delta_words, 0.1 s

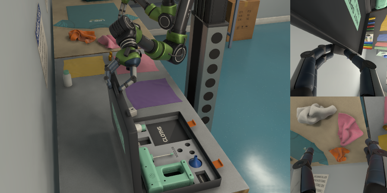R -155 641 2017, -24 94 24, -15 21 -97, 126, tips 0 -75 146, 12 74 147, -12 74 147. L -100 522 846, -36 54 -76, 93 13 -35, 25, tips 0 22 146, 12 -21 146, -12 -20 146. Base. Camera 884, 0 56 83, 100 0 0

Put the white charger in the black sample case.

R right 0 L left 18 down 4 near 5 tipnear 1 cw 1 tipright 2 open 2t500501500i500500500m500500500 B500500500
